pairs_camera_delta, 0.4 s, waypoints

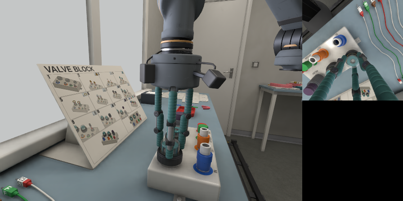R 44 102 346, -3 97 23, -17 22 -96, 43. Camera 269, 3 -97 -22

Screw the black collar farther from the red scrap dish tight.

position x=+0 y=+1 z=-1 rotation rx=+0.1 ry=-0.7 rz=-0.7 grip=+25
